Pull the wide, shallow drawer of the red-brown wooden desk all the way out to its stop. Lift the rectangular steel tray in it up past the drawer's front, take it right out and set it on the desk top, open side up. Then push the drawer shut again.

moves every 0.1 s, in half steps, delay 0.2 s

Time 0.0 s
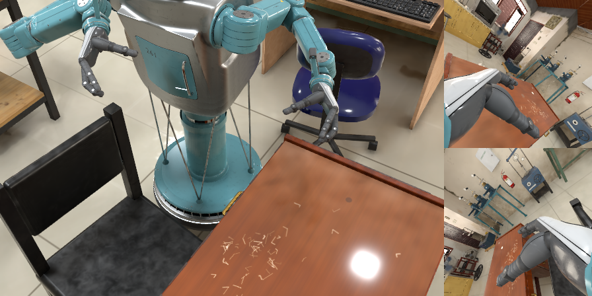C547 R435671469575514436435533432096t515488623i521606624m504606625e356691535 L546714467427513433432493573096t515512623i521394624m504394625e544703586

hold
R501494502 L500496500e499506498
R502480503e504484505 L501482502e494510502
R502464503498500501500e506470511 L502466503498500501500e497504502
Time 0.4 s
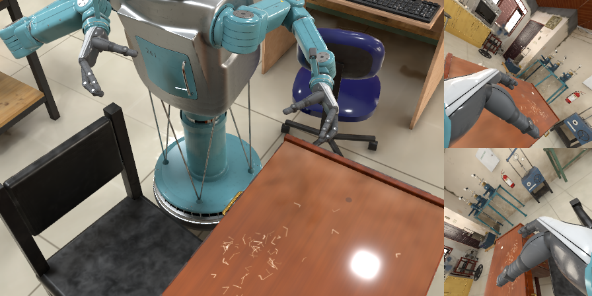C547 R435670469575514436435533432096t515488623i521606624m504606625e356690535 L546714467427513433432494573096t515512623i521394624m504394625e544703586

R501452502e508460514 L501454502e502492503
R501444502e508452514 L500446500e511480504
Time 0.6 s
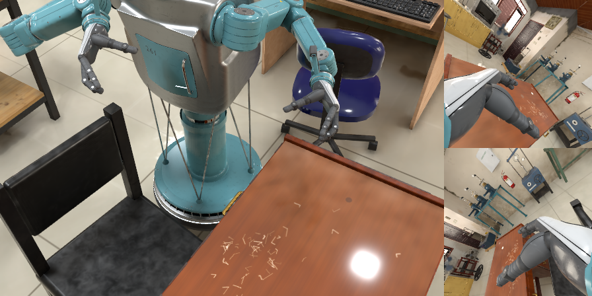C547 R436667469575514435435532431096t515488623i521606624m504606625e357687536 L547710468427513433432494573096t515512623i521394624m504394625e544704586

R501452502e507456515 L500452500e512474503
R500458500e505460516 L500458500e514472504
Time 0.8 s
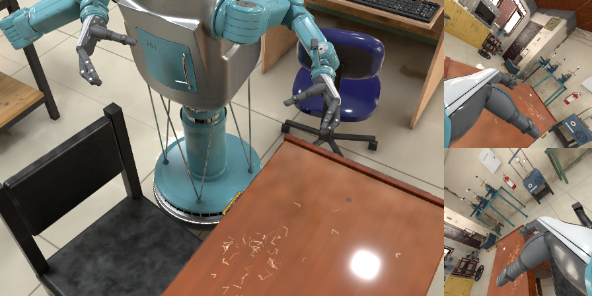C547 R436660469575514435435532431096t515488623i521606624m504606625e358682538 L547704468426512433432494573096t515512623i521394624m504394625e545702587

R497462500e505462516 L500460500e512472503
R499464498e505464516 L500462500e512472503
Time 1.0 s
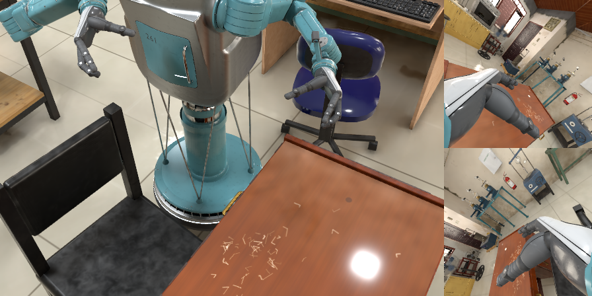C547 R436656469575514436435532431096t515488623i521606624m504606625e358677539 L547700468426512433432494573096t515512623i521394624m504394625e546699587

R499462498e507464515 L499460498e512472503
R498464497e507464515 L499462498e511474501
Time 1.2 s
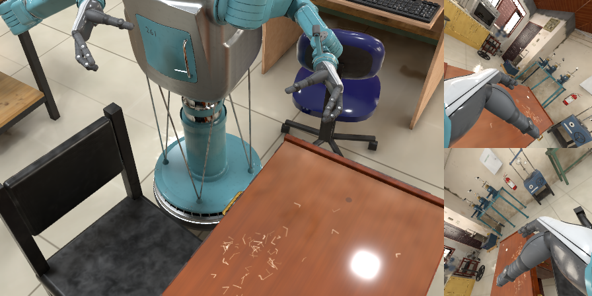C547 R436651469575514435435532431096t515488623i521606624m504606625e359673541 L547695468426512433432494573096t515512623i521394624m504394625e548696587

R498474497502500499500e505472516 L499472498502500499500e507480499
R498488497e503488510 L499486498e499496498
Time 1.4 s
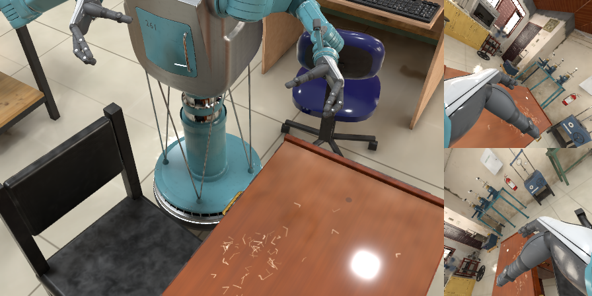C547 R436647469575514435435532431096t515488623i521606624m504606625e360669543 L547690468426512433432494573096t515512623i521394624m504394625e549693588

Le496504498
R499502498
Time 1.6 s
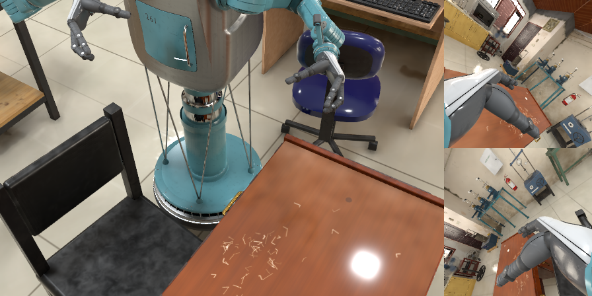C547 R435646469575514436435533431096t515488623i521606624m504606625e360667544 L546689468426513434432494573096t515512623i521394624m504394625e549692587

hold
hold
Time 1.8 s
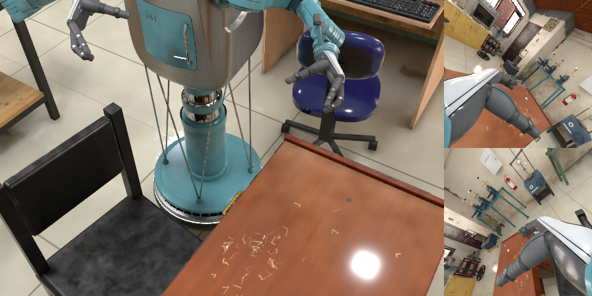C547 R435646468575514436435533432096t515488623i521606624m504606625e360668544 L546689467426513434432493573096t515512623i521394624m504394625e549692587

L492508496498508494500t500499500i500501500m500502500e507506492
L481518492496518488500t500493501i500507501m500507500e514510486
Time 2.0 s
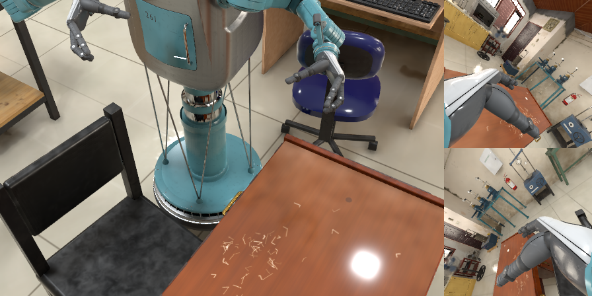C547 R435646469575514436435533432096t515488623i521606624m504606625e360668544 L546690467426514434433494574096t515512623i521394624m504394625e549692587

L467532488494530479500t500489501i500512501m500512500e525516473
L456542484489540470500t500486501i500514501m500512500e529530456
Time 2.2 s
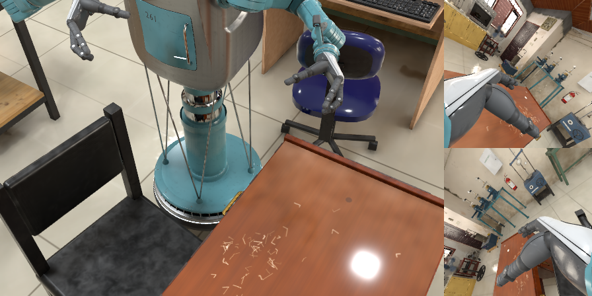C547 R435646469575514436435533432096t515488623i521606624m504606625e360668544 L544691467423515438437497578096t515510624i521397625m504396625e550693586

L452546482486546466500t500487500i500512500m500512500e526544446
L452546482486546466500t500488500i500511500m500512500e531536440
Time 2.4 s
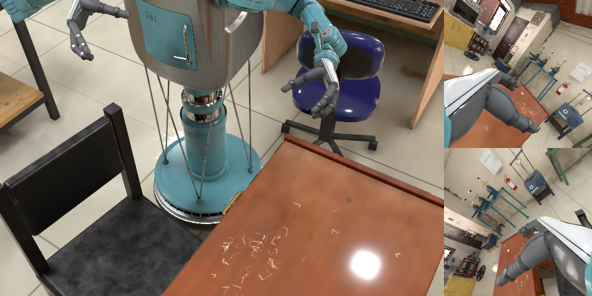C547 R435646469575514436435533432096t515488623i521606624m504606625e360668544 L538698465415524452453510588076t515499625i521409626m504407625e553697581

L454546483484546464500t500488500i500511500m500512500e534526440
L456546486483546462500t500494500i500504500m500505500e534522437
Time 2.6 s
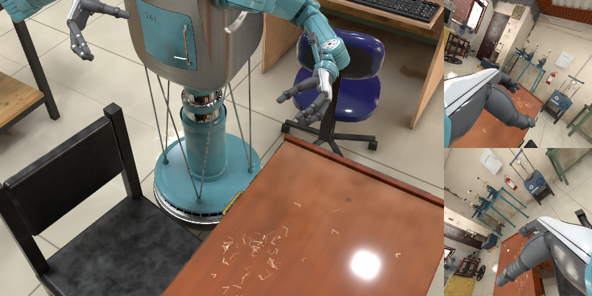C547 R435646469575514436435533432096t515488623i521606624m504606625e360668544 L534702464412530463466517593065t515493624i521414626m504412625e556701575

L458546485483546465500t500496500i500504500m500505500
L458546485483546465500t500501500i500501500m500501500
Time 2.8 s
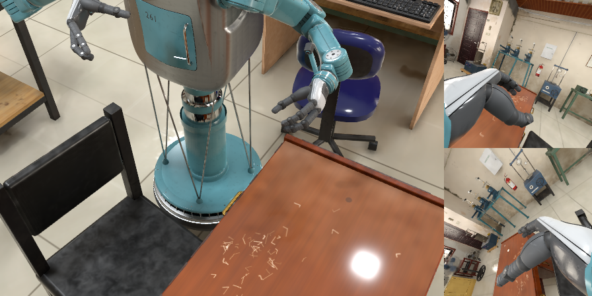C547 R435646469575514436435533431096t515488623i521606624m504606625e360668544 L529707463412540476486527595054t515487624i521419626m504418625e560704568

L456544486483546465500t500494499i500506499m500503499
L456542489481548466500t500499500i500502500m500502500
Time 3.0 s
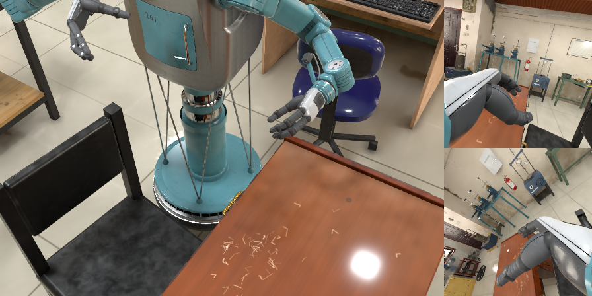C547 R435646469575514436435533432096t515488623i521606624m504606625e360668544 L523714462416553491512535593052t515487624i521420626m504420625e563706560

L459542489480548468500t500495500i500504500m500503500
L459540489480546468500t500501500i500498500m500501500
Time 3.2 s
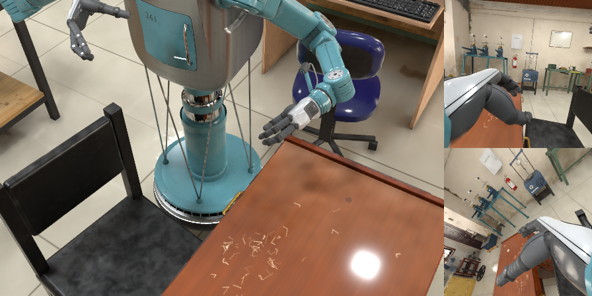C547 R435646469575514436435533432096t515488623i521606624m504606625e360668544 L519719461422562501533539586047t515484624i521423625m504421625e566707552

L459540489480546468500
L459540489480546468500i500498500
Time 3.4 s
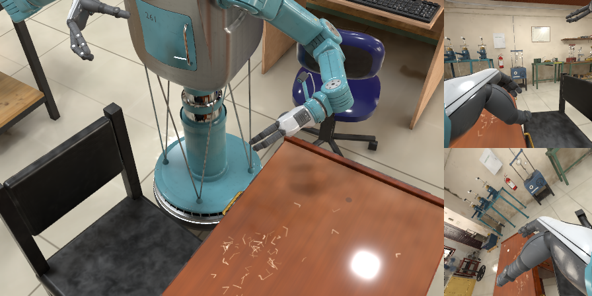C547 R435646469575514436435533432096t515488623i521606624m504606625e360668544 L515724460431572509552540575046t515484624i521423625m504422625e568708544

L461540490480544465500
L460540491480544462500
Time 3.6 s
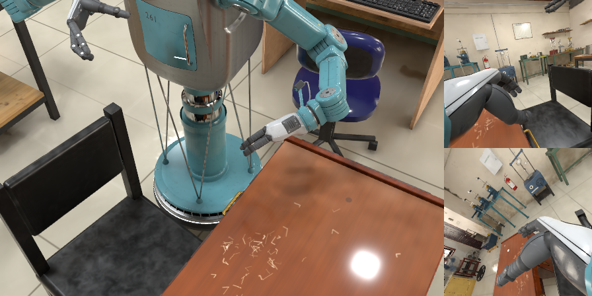C547 R435646469575514435435533432096t515488623i521606624m504606625e360668544 L512728459439578513565539565048t515485624i521422625m504422625e570707536

L461540493480544462500e518470420
L462538494481542464500
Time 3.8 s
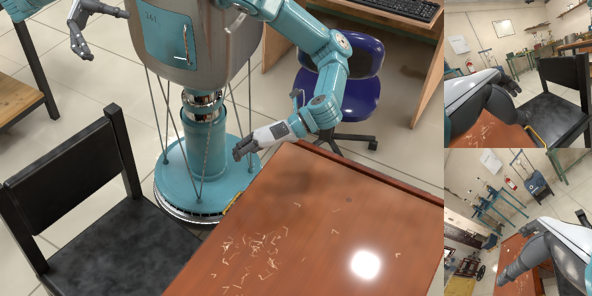C547 R435646469575514435435533432096t515488623i521606624m504606625e360668544 L507734458457589517583531546048t515485624i521422625m504422625e572705527

L463534496480542462500
L465530497479542463500
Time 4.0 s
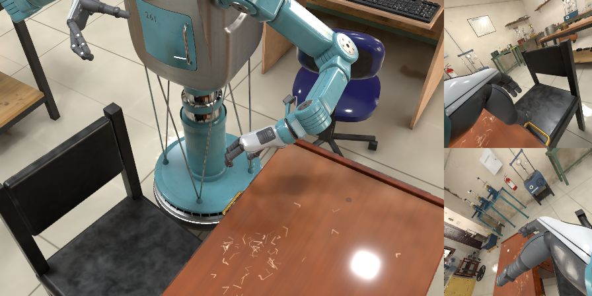C547 R435646469575514435435533432096t515488623i521606624m504606625e360667544 L504737458469593517591525534048t515485624i521422625m504422625e574702519

L469528499477544465500
L473528501477544467500
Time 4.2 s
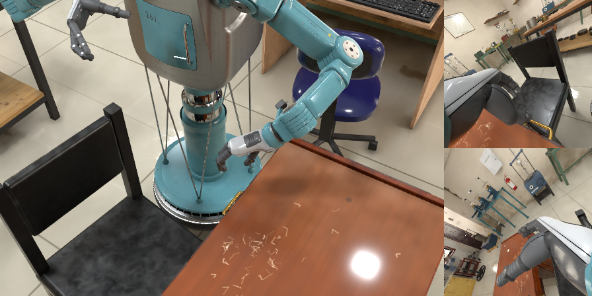C547 R435646469575514435435533432096t515488623i521606624m504606625e360667544 L500742457488599511599510513048t515485624i521422625m504422625e574698510

L476528501477544467500
L480528503475544469500
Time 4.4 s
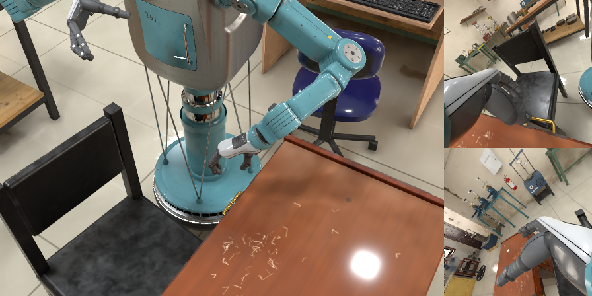C547 R435646469575514435435533432096t515488623i521606624m504606625e360667544 L498745457502600503600498495048t515485624i521422625m504422625e573695502

L484530502475546471500
L485534504475546474500
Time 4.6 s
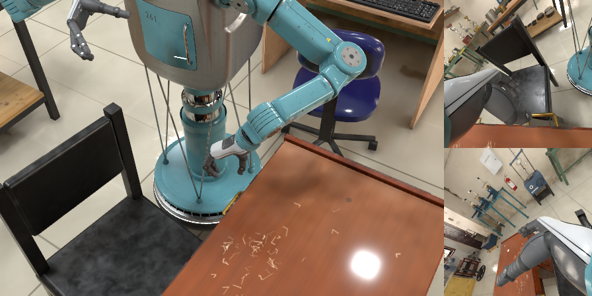C547 R435646469575514435435533432096t515488623i521606624m504606625e360667544 L497747457512599495598488483048t515485624i521422625m504422625e571692495

L482536504476546476500
L482534504477544477500
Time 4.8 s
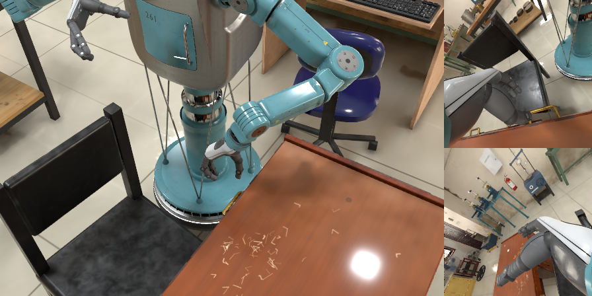C547 R435646469575514435435533432096t515488623i521606624m504606625e360667544 L495752457521596480590473465048t515485624i521422625m504422625e568693491

L486526501482536484500
L491516502487524490500
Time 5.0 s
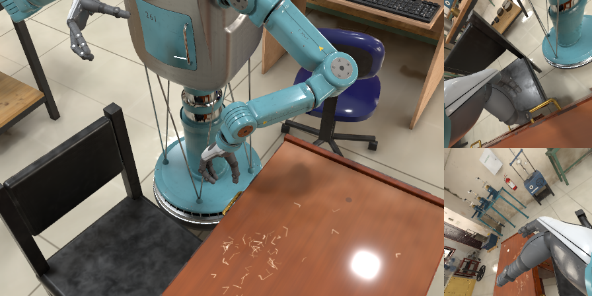C547 R435646469575514435435533432096t515488623i521606624m504606625e360667544 L494755457524593471583465456048t515485624i521422625m504422625e564696489

L496508501
L498504501497504500500
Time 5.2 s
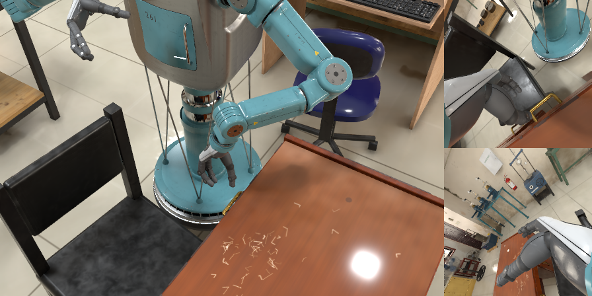C547 R435646469575514436435533432096t515488623i521606624m504606625e360667544 L493756456525590464576459450048t515485624i521422625m504422625e562697488

hold
L500500500
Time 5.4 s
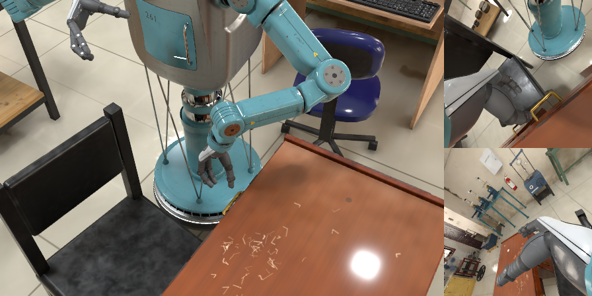C547 R435646469575514436435533432096t515488623i521606624m504606625e360667544 L493757456525589462575458449048t515485624i521422625m504422625e562698488

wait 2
L508520504t500497500i500503500m500502500
L518540506t500495500i500505500m500504500
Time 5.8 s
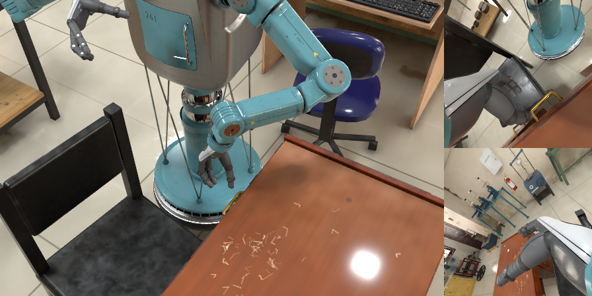C547 R435646469575514436435533432096t515488623i521606624m504606625e360667544 L493757456524589462575458449048t515485624i521422625m504422625e562698488

L525556509i500505500m500504500
L526564507t500496500i500505500m500504500e509514524
